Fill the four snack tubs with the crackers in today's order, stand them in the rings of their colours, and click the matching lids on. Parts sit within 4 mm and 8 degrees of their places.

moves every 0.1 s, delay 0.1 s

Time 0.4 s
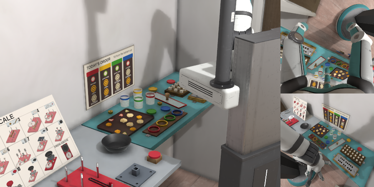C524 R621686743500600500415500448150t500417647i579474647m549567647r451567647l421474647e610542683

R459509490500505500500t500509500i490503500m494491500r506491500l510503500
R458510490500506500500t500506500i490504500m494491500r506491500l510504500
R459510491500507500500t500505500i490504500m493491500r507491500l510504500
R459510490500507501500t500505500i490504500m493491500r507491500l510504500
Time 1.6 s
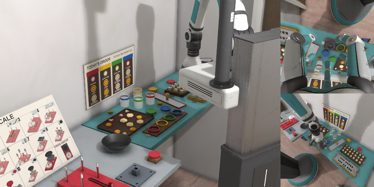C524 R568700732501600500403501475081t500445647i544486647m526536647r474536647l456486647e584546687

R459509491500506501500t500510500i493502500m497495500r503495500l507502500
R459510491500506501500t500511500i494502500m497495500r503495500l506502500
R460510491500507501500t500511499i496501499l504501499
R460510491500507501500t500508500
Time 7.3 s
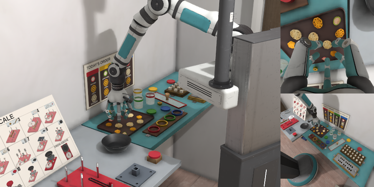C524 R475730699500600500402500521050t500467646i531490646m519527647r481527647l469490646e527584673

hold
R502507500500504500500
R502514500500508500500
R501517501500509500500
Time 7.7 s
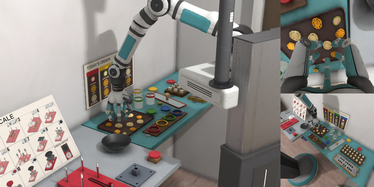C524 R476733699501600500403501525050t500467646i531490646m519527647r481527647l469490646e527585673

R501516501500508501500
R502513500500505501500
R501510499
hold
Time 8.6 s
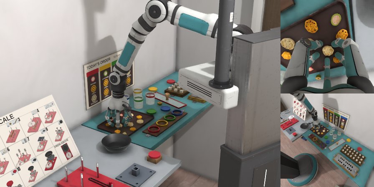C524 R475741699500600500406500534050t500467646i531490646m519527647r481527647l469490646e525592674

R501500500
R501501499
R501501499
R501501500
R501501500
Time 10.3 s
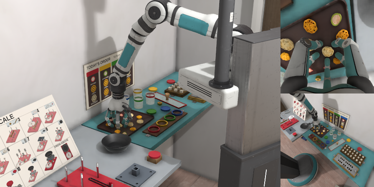C524 R475742699500600500406500534050t500467646i531490646m519527647r481527646l469490646e525593674

R501498500t500510500i491503500m494491500r506491500l510503500
Rt500503499i495502498m497496498r503496498l505502498
Rt500501500i499500500m500499500r500499500l500501500
Rm500500499l501501500
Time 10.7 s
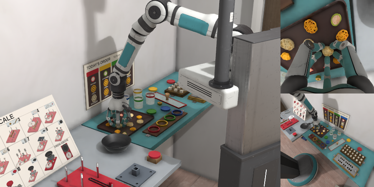C524 R475742699500600500406500534034t500475646i524492646m515520646r485520646l477492646e525593674

Rt500501500i499500500m499499500r501499500
Rt500503498i496502498m497496498r503496498l504501498
Rl503501498
Rt500503499i496501499l503501499
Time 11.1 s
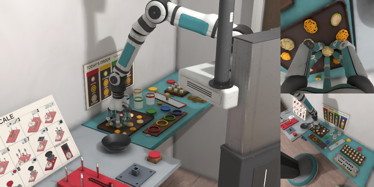C524 R475742699500600500406500534034t500475646i524492646m515520646r485520646l477493646e525593674

Ri496501499r503497499
hold
R501497500m498497499
R501489500
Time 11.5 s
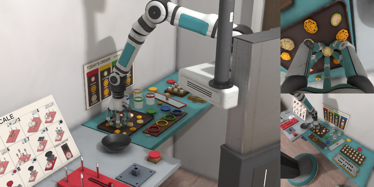C524 R475742699500600500406500534033t500475646i523493646m514520646r485520646l478493646e525593674

R502478501
R504466505500499499500
R507459513500498499500
R512463526500496500500
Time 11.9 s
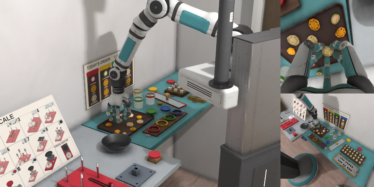C524 R476733700500600500406500534033t500475646i523493646m514520646r485520646l478493646e527586674

R517473538500495500500
R520485545500495500500
R521494547500495500500
R522497548500495500500
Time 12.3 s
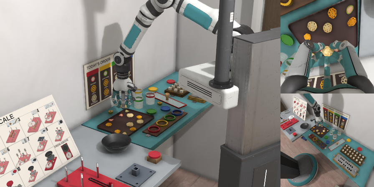C524 R482721715500600500404500527033t500475646i523493646m515520646r485520646l478493646e535578680

R522498548501495500500
R522498548501494500500
R521498548501495500500
R521498546500496500500
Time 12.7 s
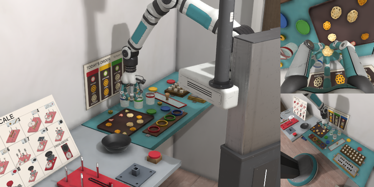C524 R491720737500600500402500519033t500475646i523493646m514520646r485520646l478493646e541581691

R519498543500497500500
R515498533501498500500
R511498521
R506499510
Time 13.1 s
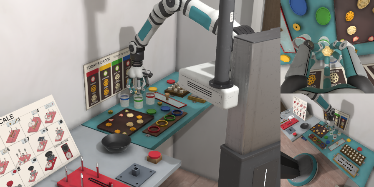C524 R499720755500600500401500514033t500475646i523493646m514520646r485520646l478493646e547586699

hold
hold
hold
R501498500
hold
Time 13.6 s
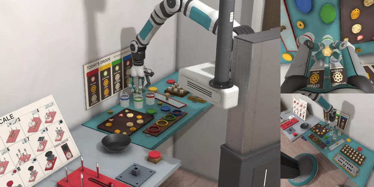C524 R500720758500600501401500514033t500475646i523493646m514520646r485520646l478493646e548587700

hold
hold
R501507499t500501499i498500499m499499499r501498499l501500499
R501514499t500499500i499500500m500499500r500499500l501500500
R501516500t500501500i500501500m500499500r501500500l501500500
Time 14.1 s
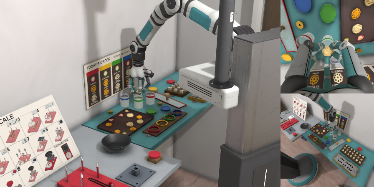C524 R500722758500600500401500514034t500475646i523492646m515520646r485520646l478493646e547588700

R501513500t500501500i500501500m499500500r501500500l500501500
R501507499t500501500i499500500m499500500r501500500
R501501499500500500500
Rl501500500
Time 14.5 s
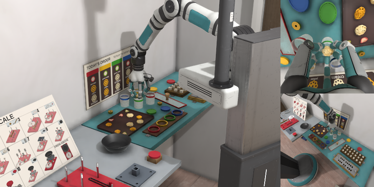C524 R500727758500600500401500514035t500475647i524492647m515520647r485520647l477493646e546593701

Ri499500499
Rt500499499i500500499m500500499r500500499l499499499
Rt500495499i504499499m503503499r497503499l496498499
Rt500491499i508497499m505507499r495507499l490496499
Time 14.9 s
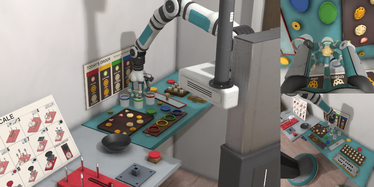C524 R500727758500600500401500514036t500473646i524492646m515521646r485521646l477493646e546593701

Rt500493501i508497500m505507500l492497501
Rt500497501i505498501m503504501
Rr499501501
Rr500500501
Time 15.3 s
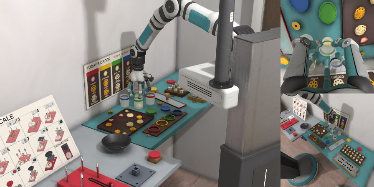C524 R500727758500600500401500514050t500467647i532489647m520527647r480527647l469490646e546593701

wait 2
R500493500500510505500t500496500i503499500m502503500r498503500l496499500
R497487500501520509500t500495500i505499500m503504500r497504500l495498500
R488486501503523511500t500495500
R477490502503523511500l497499500
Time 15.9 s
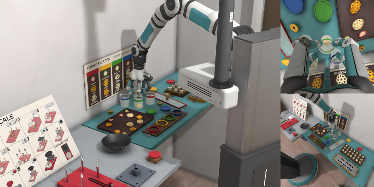C524 R499724758494600502404494529055t500464647i534489647m521529647r479529647l466489647e548589701

R472495502504524510500
R472498503505522509500
R479500502503513506500
R487501501
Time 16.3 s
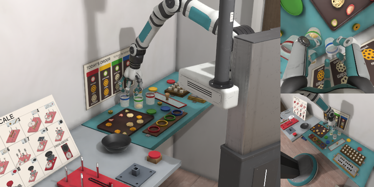C524 R487722760481598512422478559060t500462647i536488647m523531647r477531647l464488647e546587698

R494501501
R499500500500500500500
R501499499
R501499499
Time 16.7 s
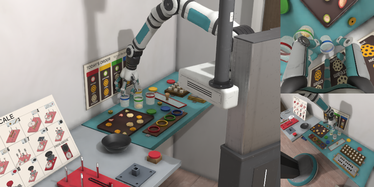C524 R483723760480597514425476562060t500462647i536488647m523531647r477531647l464488647e544590698

hold
hold
Rt500504501i498500501m500501500r498503500l498500500
hold
Rt500504501
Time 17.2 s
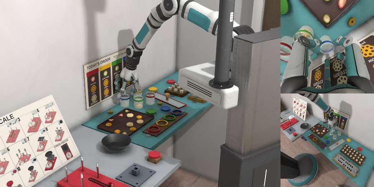C524 R483723760480597514425476562060t500463647i536488647m523531647r477532647l463488647e544590698

Rt500506500i497501500r498503500
Rt500506499i496501500r498503500
hold
Ri496501499r498503500
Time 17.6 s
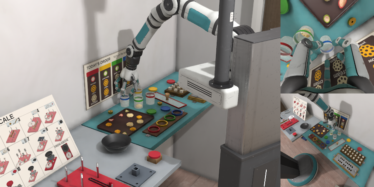C524 R483723760480597514425476562059t500470647i533489648m523532647r474535647l462488647e544590698

Ri496502499r498503500
Ri496502499
Rr498503500
hold
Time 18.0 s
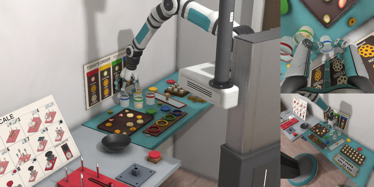C524 R483723760480597514425476562060t500471647i529491647m523532647r472538647l462488647e544590698

hold
R500504500
R498509501
R498512501
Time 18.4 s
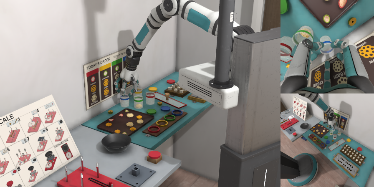C524 R482724760480597514425476562062t500471647i527491647m523532647r471540647l462488647e544590698

R498512501
R499511500
R501510499
R501509500
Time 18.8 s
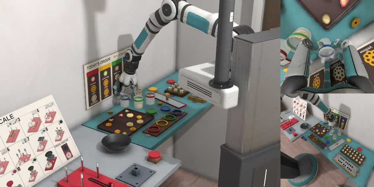C524 R481730761480597513425476562062t500471647i527491647m523532647r471540647l462488647e543596699

R501507500
R501503500
hold
R502499499
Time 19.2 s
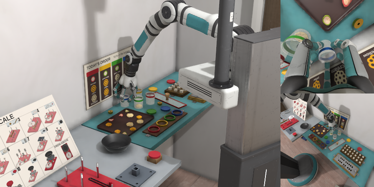C524 R481733761480597514425476562062t500471647i527491647m523532647r471540647l462488647e542599699

hold
Rt500503501i498501501m499498501r503497500l502501501
hold
Rt500503501r503497500
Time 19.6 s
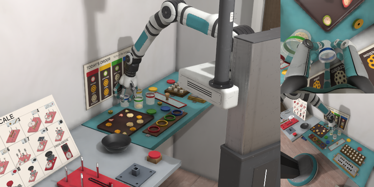C524 R481733761480597514425476562058t500473647i527492647m522531647r473538647l463488647e542599699

Rt500504500i498500500m498497500r502496500l503501500
Rt500504500i498500500m498497500r502496500l504501500
Rt500505500i498500501m498497500r502496500
Rt500505499i498501500m498497499r503496499l504501499
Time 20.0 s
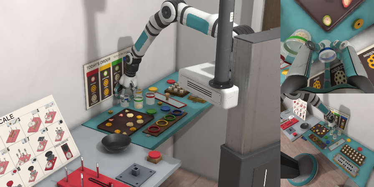C524 R481733761480597514425476562053t500476648i525492648m521528648r474535647l466489647e542599699

Rt500506498i498501500m497496499r503495499l504501499
Rt500508497i497501499l504501499
Rt500509497i497501500r503495499
Rt500509496i497501500m497496499l504501500
Rt500510495m497495498
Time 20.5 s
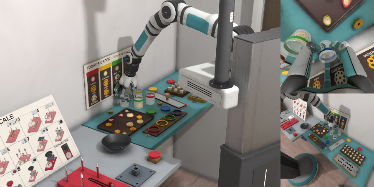C524 R481733761480597514425476562051t500479648i522493648m520529648r474536647l468490647e542599699

hold
R501497500
R501489500
R501479499
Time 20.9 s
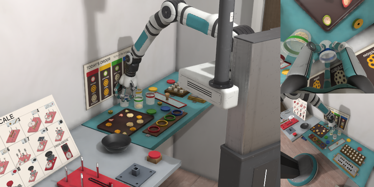C524 R481732761480597514425476562051t500480647i521493648m520529648r474537648l469490648e542599699

R502466495
R505459487
R508462474
R511471462
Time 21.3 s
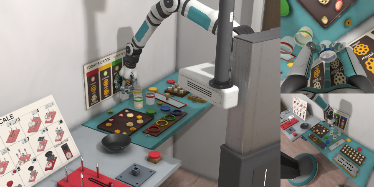C524 R483716755480597514425476562051t500480647i521493648m520529648r474537648l469490648e545581694

R514483455
R515493451
R515498450
R514499450
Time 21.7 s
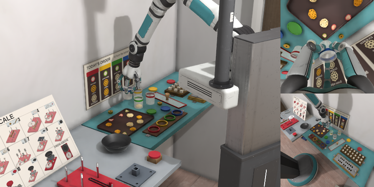C524 R489712734480597514425476562051t500480647i521493648m520529648r474537648l469490648e546568685

R515499450
R515499449
R515499449
R514500452
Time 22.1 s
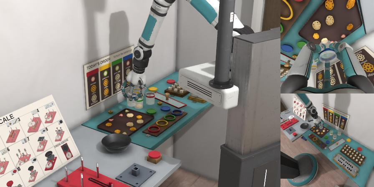C524 R495711711480597514425476562051t500480647i521493648m520529648r474537648l469490648e545560675

R510499466
R506499481
R504499488
R504500488
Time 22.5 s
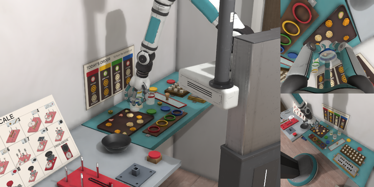C524 R497712701480597514425476562051t500480647i521493648m520529648r474537648l469490648e545557671

R504499487
R505499487
R505499488
R504499488
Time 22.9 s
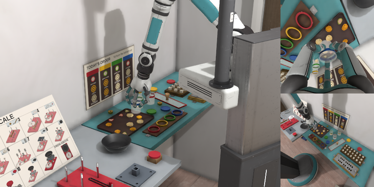C524 R499712696480597513425476562051t500480647i521493648m520529648r474537648l469490648e545556669

R504499488
R504500489
R504500490
R505500490
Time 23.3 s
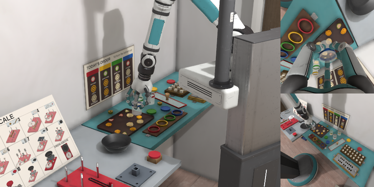C524 R500712691480597513425477562051t500480647i521493648m520529648r474537648l469490648e544555666

R505499490
R504499490
R504500490e498499493
R505500489e494498495
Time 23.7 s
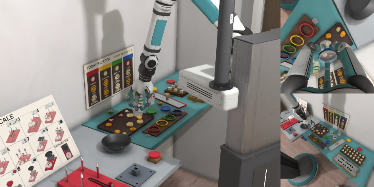C524 R501711687481597513425477562051t500480647i521493648m520529648r474537648l469490648e546554663

R504503488
R505508484
R505504482
R507504477
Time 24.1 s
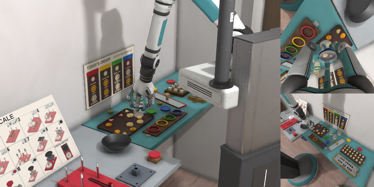C524 R502711683481597514425477562051t500480647i521493648m520529648r474537648l469490648e544554661

R509506473
R509507474
R509510475
R507522475500500500500
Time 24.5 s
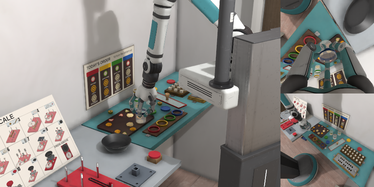C524 R505714673481597514425476561051t500480647i521493648m520529648r474537648l469490648e541554657

R505530478501500499500
R502521487501500499500
hold
hold
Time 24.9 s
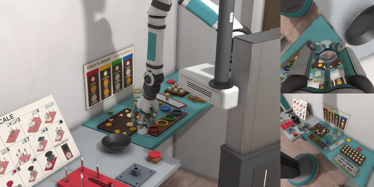C524 R506724666482597515425476561051t500480647i521493648m520529648r474537648l469490648e533562653

hold
R502499500
hold
R501500500500501500500
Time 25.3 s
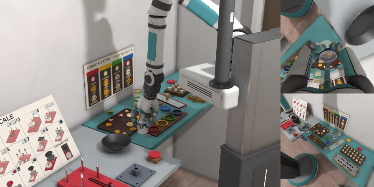C524 R507724666482597515424476561051t500480647i521493648m520529648r474537648l469490648e533562653

R501505500500506500500
R501509500500510500500
R501511500500512500500
R501511500500513500500
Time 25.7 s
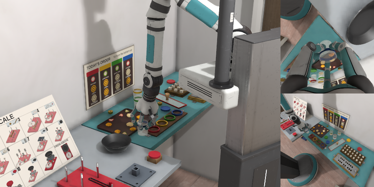C524 R506726666484597517431477569051t500480647i521493648m520529648r474537648l469490648e531564653

R500510501501512500500
R501510500501511500500
R501508500
R501506500500502500500
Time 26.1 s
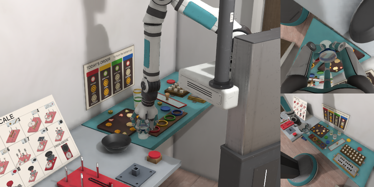C524 R506732667487597520444476580051t500480647i521493648m520529648r474537648l469490648e527570651

R501503500
hold
hold
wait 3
R502500500
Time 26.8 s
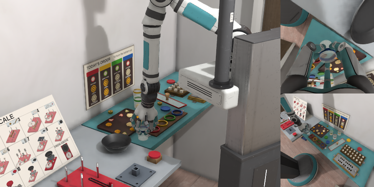C524 R506733667488597520445476580051t500480647i521493648m520529648r474537648l469490648e527571652

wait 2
Rt500500499i500500499m499499499r501498499l498499500
Rt500497500i502499500m502502500r497504501
hold
Rt500497500i503499500m502502500r497505501l497499500
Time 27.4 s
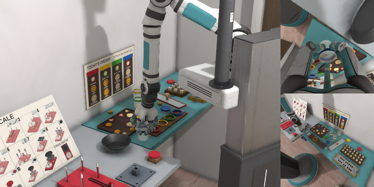C524 R506733667487597520445476580053t500478647i522493648m521530648r473537647l468489648e526571652

Rt500497499m502502500r498503500
Rt500497499i502499500m501502499r498502499l498499499
Rt500497500i502499500m502502499l498499499
Ri502499500r498502499l498499499
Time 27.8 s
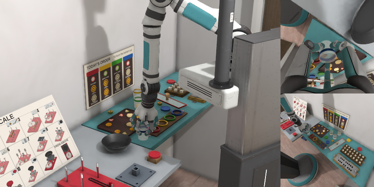C524 R506733667488597520445476580062t500474646i525492648m523532647r470542648l465488647e526571652

Ri502499500m502502500r499501499
Ri502499500
Ri502500500l499500500
hold
Ri501500499
R502498500t500501500
R502493500i500500499
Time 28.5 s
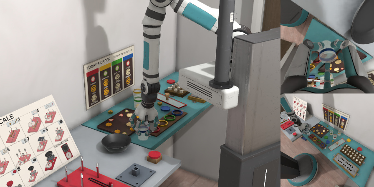C524 R506733667488597520445476580065t500473647i527491647m525534647r469543647l463488647e526571652

R502487500
R502481499
R502478499
R501480500
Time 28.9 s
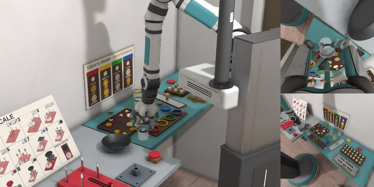C524 R506726667487597520445476580065t500474647i527491647m525534647r469543647l463488647e531564651

R501486500
R501493500
hold
R502499500
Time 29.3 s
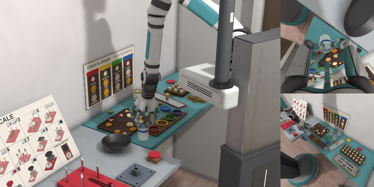C524 R506722667487597520444476580065t500474647i527491647m525534647r469543647l463488647e533561650

hold
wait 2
R499499509t500496500i501499500m498497500r502497500l503501500
R496499519m495494500r504494500l505502500
R494499524499496500500m494491500r506492500
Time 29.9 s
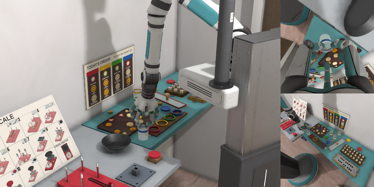C524 R506722669488597520445476580064t500472647i528491647m524533647r470542647l464488647e534561653

R494500525498493500500m497495500r507490500l505502500
R494500526498492499500m497495500r507490500l505501500
R495499523499492499500m498497500r507490500
R497499515499493499500t500501499i498501499m498498499r501499499l502501499
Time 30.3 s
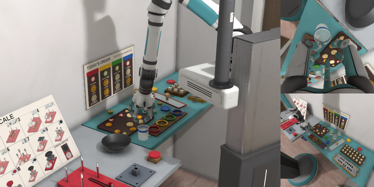C524 R502722681487598516437479575051t500470647i528490647m519526647r477531647l470490647e536562662

R499499509499495499500t500500499i500501500m499499500r504495500l501501500
R499499508499495498500t500499500r503496500
R499499509499495498500t500499500i501500500
R498499509499495499500t500500501
